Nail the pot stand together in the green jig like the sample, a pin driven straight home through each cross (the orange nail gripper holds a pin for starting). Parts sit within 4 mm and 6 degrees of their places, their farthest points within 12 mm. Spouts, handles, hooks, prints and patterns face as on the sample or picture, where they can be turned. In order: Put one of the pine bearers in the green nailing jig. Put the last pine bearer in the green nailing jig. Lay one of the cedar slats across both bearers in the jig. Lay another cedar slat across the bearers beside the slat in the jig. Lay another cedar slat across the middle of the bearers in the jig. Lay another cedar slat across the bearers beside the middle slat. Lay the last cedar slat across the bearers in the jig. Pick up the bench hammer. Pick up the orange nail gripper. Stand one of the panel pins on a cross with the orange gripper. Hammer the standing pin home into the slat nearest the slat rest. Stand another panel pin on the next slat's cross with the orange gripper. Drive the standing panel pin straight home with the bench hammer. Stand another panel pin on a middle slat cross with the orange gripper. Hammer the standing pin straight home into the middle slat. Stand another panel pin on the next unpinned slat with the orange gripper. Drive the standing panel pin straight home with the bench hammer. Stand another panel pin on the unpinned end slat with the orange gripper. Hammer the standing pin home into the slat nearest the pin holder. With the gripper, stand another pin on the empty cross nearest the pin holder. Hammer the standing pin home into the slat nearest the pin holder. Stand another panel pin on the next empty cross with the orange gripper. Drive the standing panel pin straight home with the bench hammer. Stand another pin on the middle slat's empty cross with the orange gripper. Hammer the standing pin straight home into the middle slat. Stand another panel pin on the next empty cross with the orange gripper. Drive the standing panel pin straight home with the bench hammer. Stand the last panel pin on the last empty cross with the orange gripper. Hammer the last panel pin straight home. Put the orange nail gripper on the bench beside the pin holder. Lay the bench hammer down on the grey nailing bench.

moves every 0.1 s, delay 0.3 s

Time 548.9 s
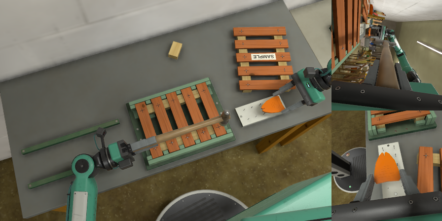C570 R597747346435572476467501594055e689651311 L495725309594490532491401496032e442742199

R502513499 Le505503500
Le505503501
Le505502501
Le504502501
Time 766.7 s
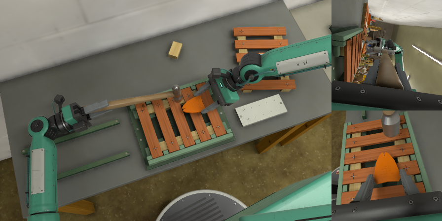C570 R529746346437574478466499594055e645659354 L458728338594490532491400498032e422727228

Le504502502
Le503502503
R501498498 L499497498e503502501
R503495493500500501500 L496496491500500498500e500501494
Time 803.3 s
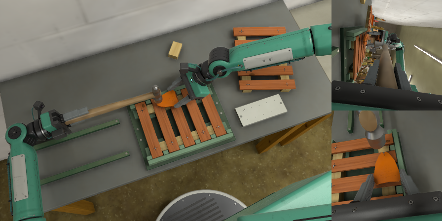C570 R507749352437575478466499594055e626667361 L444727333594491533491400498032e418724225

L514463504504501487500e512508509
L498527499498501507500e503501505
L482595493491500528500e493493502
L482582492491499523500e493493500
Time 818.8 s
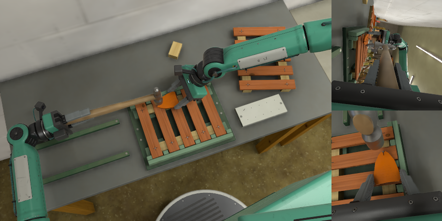C570 R507751352446581479466501594055e620664362 L445729333594493533493400498032e421726225

R499499496501508501500
R500499493500515500500
R500499491500518500500e498494501
R500498490500519501500e502505499
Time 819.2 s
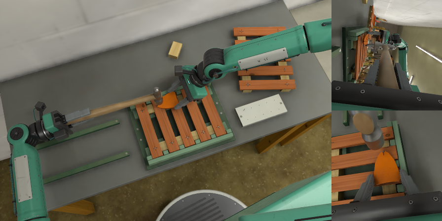C570 R507751352445581481467500594055e621664362 L445729333594493533493400498032e421726225

R501499491500519500500
R502499492500518500500
R503499493500515501500
R504499495499511501500
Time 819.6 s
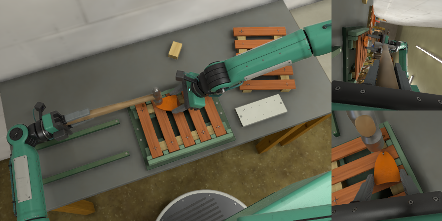C570 R507751348442581499497499600055e622665362 L444729333594493533493400498032e421726225

R505498497499506500500
R507498498
hold
R506499499
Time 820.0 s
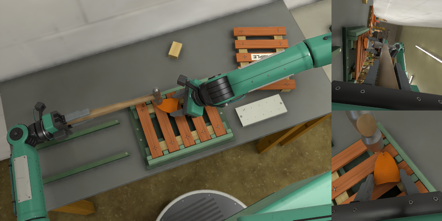C570 R508751346442581508513500599055e625673360 L444729333594493533493400498032e421726225

hold
hold
hold
R504499500500499500500
R504500503500492499500
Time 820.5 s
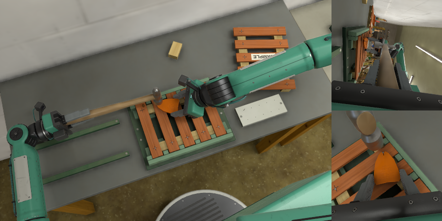C570 R508751346442581508514500599055e626673360 L444729333594493533493400498032e421726225

R505500506499485499500e492470507
R504499508499482499500
R504499508500482499500
R503499509501482499500e485476505
R502499509502482499500e493495502 Le503501504
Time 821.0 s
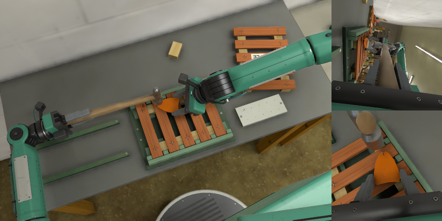C570 R509751347441581500502501600055e624667361 L445729333594493533493400498032e421726225

R501499510501482500500 Le504499505
R500498509500482501500
R501499505500489501500 L501499499500500497500
R502499502
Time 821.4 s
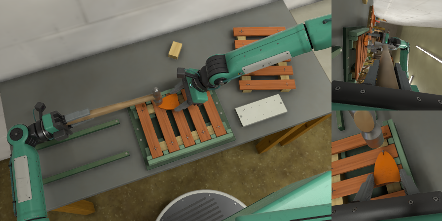C570 R509751351444581485475501597055e620658363 L444729333594493533493400498032e420727225

R502498500
hold
hold
L501497500
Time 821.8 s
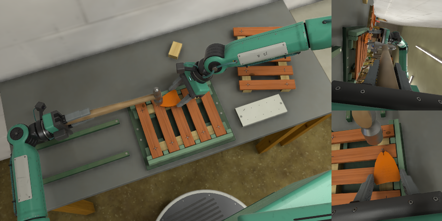C570 R509751354446581476460500591055e621662363 L445729333594493533493400499032e421726225

hold
hold
R506492500
R512487499
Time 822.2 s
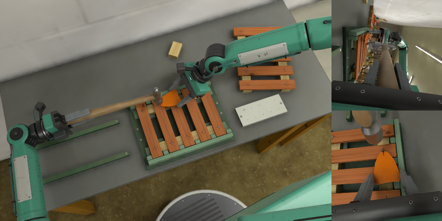C570 R509751354446581476460500592055e621662362 L445729333594493533493400499032e421726225

R514488485499503501500
R513494470499505501500
R509497468499505502500e503487500 L501500500501500496500
R506498475499504502500e500491500 L500502502
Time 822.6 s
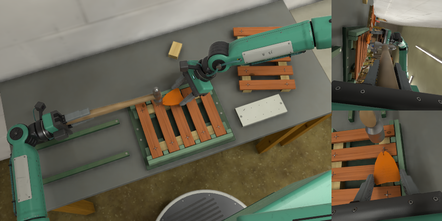C570 R512748353446581477460500592055e624661362 L445729333594493533493400499032e421726225

R503499485e500498500
hold
hold
hold
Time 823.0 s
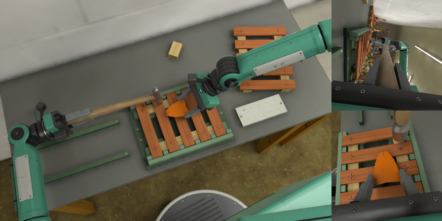C570 R515747342443579479467501594055e627656361 L444730333594492533492400499032e421727226

L509478501503500491500
L518459503506500485500
L521449504507500482500
L514465502504501488500
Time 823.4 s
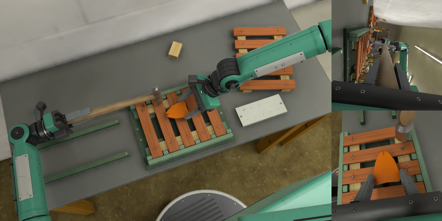C570 R516747341443579479467501594055e627656361 L445729334594491533491400499032e421726226

L495545498496501512500
L479609492489500531500
L493528496497500507500e494495499
L514415504510500473500e509506503
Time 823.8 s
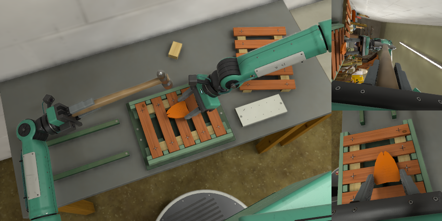C570 R516747341443579479467501594055e627656361 L452715335592475531476403493032e426730227

L508473500503500494500e500500502
L486575492492500521500e493493503
L495524497496500506500e497498501
L513415505509500474500e513509505
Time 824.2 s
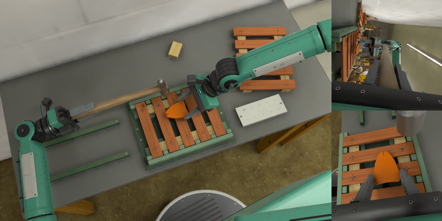C570 R515747341443579479467501594055e627656361 L450719335592478532479402493032e424728227

L506473500503500494500e503502502
L486575491493501521500
L495523496497500505500
L513415505510500473500
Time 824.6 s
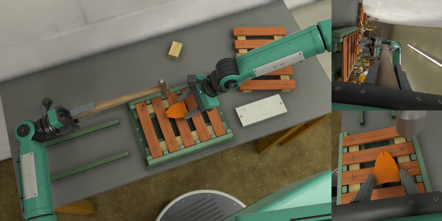C570 R515747342443579479467501594055e627656361 L450719336592479532480402494032e424728227

L507473501503500494500e500499501
L487574492493501520500e488489502
L494523496497500505500e495497500
L513415504510500473500e514511504
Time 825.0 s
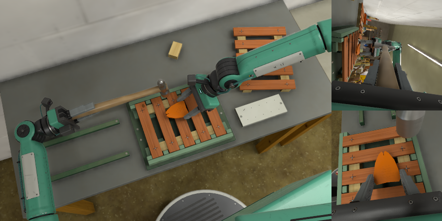C570 R515747342443579479467501594055e627656361 L450719336593479532480402494032e425730227

L507474500503500494500e503501501
L487575491492501520500e494493503
L495522497497500505500e499499502
L513414505510500473500e514511505
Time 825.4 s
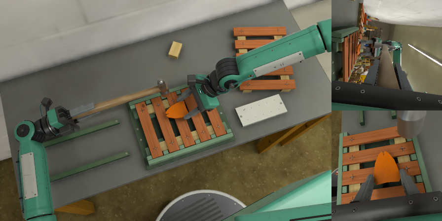C570 R515747342443579479467501594055e627656361 L450720336593480532481402494032e424729227

L508474501503500494500e503502501
L487575491492501521500e494493503
L495523496497500505500
L513412505510500473500
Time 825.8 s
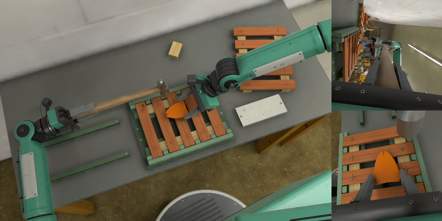C570 R515747342443579479467501594055e627656361 L450720335593480532481402494032e424729227

L506471501503500493500
L486574491493501520500e490490502
L489544493495500512500e490492498
L503444501506500483500e504503501
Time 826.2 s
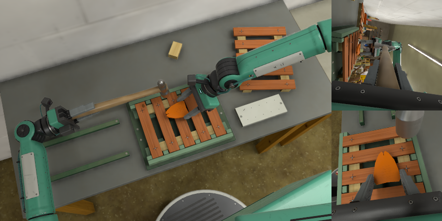C570 R515747342443579479467501594055e627656361 L450719336593480532481402494032e425729227

L505451500504500487500e503502500
L495497495501501498500e500498503
L492519495499500504500e499498502
L496506498e502501503
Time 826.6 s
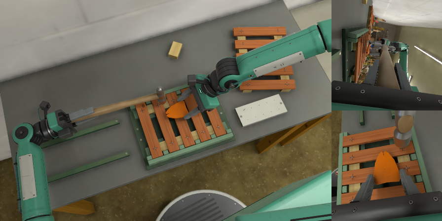C570 R515747342443579479467501594055e627656361 L448726335594487533487401497032e423728226

L501498499501500496500e505503504
Le504502504
Le503502504
Le503502504
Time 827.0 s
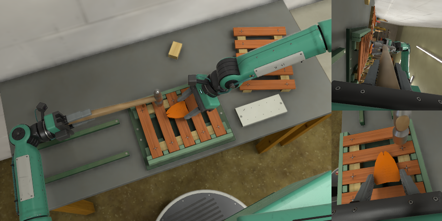C570 R515747342443579479467501594055e627656361 L445732333594493533493400498032e422727226

Le504502504
hold
L504489501502500493500
L509473506504500487500
L514458508506500483500
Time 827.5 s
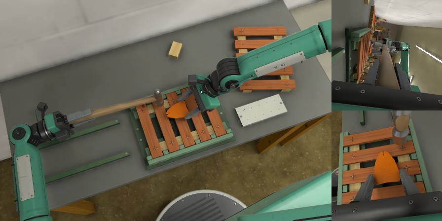C570 R516747341443579479467501594055e627656361 L445731333594493533493400499032e422727226

L515452506506500483500
L504502501500500499500
L484593494491500527500
L483580493492500523500
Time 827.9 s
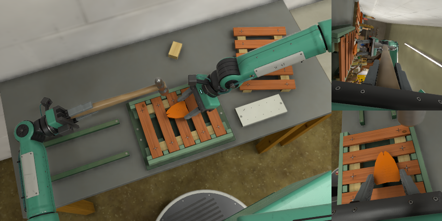C570 R516747342443579479467501594055e627656361 L449720336592476532477403493032e425729228

L507455501505500484500e504503501
L516431503507500480500e504504500
L493532494497501509500e495494504
L484574491492500520500e493493503
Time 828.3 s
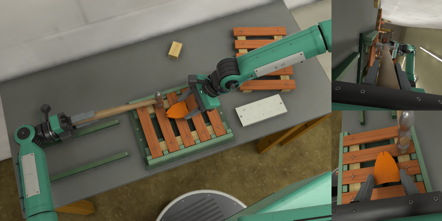C570 R515747342443579479467501594055e627656361 L446738335594495533494400500032e425728229

L495487498501500495500e502501501
L507443501506500483500e507505501
L498476497503501493500e501500502
L491517494498501503500e498497503
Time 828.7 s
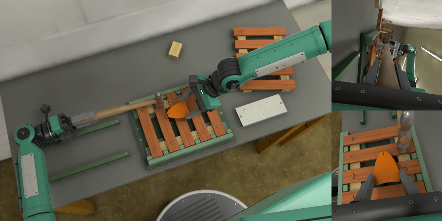C570 R516747342443579479467501594055e627656361 L445740335594497533496400500032e423727229

L492515497499500503500e499498503
Le503501503
hold
hold
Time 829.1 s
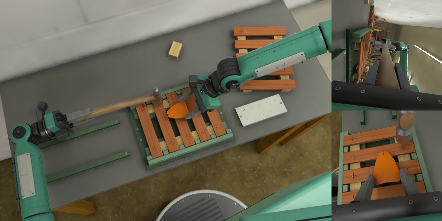C570 R516747341443579479467501594055e627656361 L444733334594493532492400499032e423727228

hold
L510477500503500491500
L518457501505500484500
L520448502507500482500
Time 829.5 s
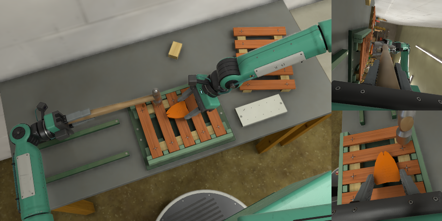C570 R516747341443579479467501594055e627656361 L444733334594492532492400499032e422727228

L514465502505500488500
L495545498496500512500
L479608492489500531500
L493528496496500507500e493494500
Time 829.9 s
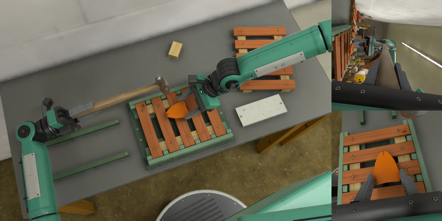C570 R516747341443579479467501594055e627656361 L450718335591474532475403492032e426730228

L515414504509500473500e509506502
L507470500503501493500e500499501
L485573491493501521500e492492505
L487542494495500511500e495495501
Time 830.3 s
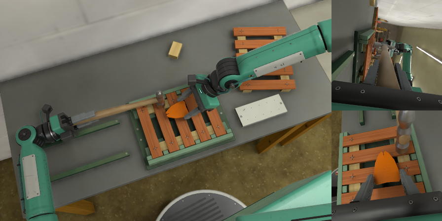C570 R515747342443579479467501594055e627656361 L448732335594488533488401498032e425729228

L503446501506500483500e507504501
L505452499505500488500e503502499
L494500494501501499500e499498503
L491520495498500504500e497497503
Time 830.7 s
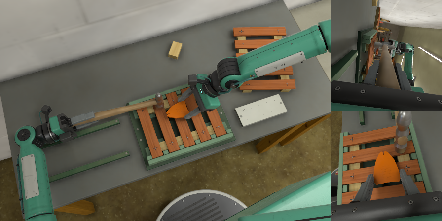C570 R515747342443579479467501594055e627656361 L446736334594493533493400500032e424728228

L495506499e501500504
Le504503503
Le504503504
Le504502504
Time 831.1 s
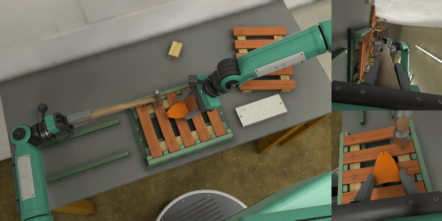C570 R516747341443579479467501594055e627656361 L444733333594492532492400499032e422727227

hold
L505487501502500494500
L512468504504500488500
L517453505506500484500
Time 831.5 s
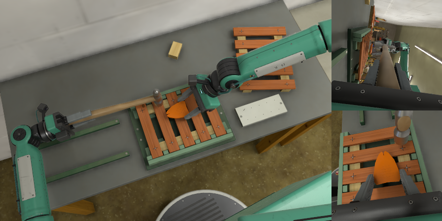C570 R516747341443579479467501594055e627656361 L445733333594491533491400499032e423728227

L518449505507500483500
L505501501501500499500
L484594494490501527500
L482580493491500523500
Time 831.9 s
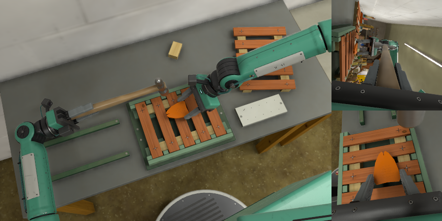C570 R516747341443579479467501594055e627656361 L449720335592476532477403493032e426730227

L507455501505500484500e505503501
L516431503507500480500e505504500
L494530494498501509500e495494504
L484574491492500520500e492493502
